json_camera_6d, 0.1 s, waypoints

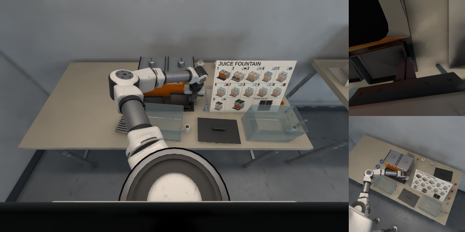R 103 -101 860, -7 42 90, 100 4 6, 2. Base. Head 0 58. Camera 725, 0 -53 -85
{"arm": {"position": [0.103, -0.101, 0.860], "rotation": [0.013, -0.906, 0.423, 0.997, 0.042, 0.059], "gripper": 0.002}, "base": [0.000, 0.000, 0.000], "head": [0.000, 1.011]}

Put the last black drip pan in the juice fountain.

{"arm": {"position": [0.102, -0.096, 0.868], "rotation": [0.014, -0.907, 0.422, 0.997, 0.044, 0.062], "gripper": 0.000}, "base": [-0.001, 0.000, 0.000], "head": [0.008, 0.995]}
